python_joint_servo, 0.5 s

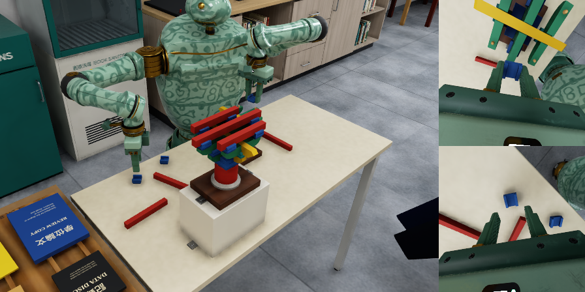R joints 108 71 -84 103 -129 120 101, 509 -397 878, -1 0 -100, -95 33 1, 45. L joints 138 17 -94 95 -97 112 -19, 474 27 1020, 0 0 -100, -87 -50 0, 28. Torso joints 172. Base. Camera 1509 -569 1642, -74 34 -57, 40 92 3
right.servo_j([1.877, 1.232, -1.461, 1.802, -2.247, 2.094, 1.762])
right.gripper.move(0.045)
left.servo_j([2.407, 0.292, -1.649, 1.661, -1.686, 1.956, -0.333])
left.gripper.move(0.028)
torso.move(0.172)
base.move(0.000, 0.000, 0.000)

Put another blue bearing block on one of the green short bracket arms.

right.servo_j([1.783, 1.253, -1.452, 1.809, -2.238, 1.981, 1.835])
left.servo_j([2.356, 0.244, -1.724, 1.498, -1.715, 1.919, -0.639])
left.gripper.move(0.019)
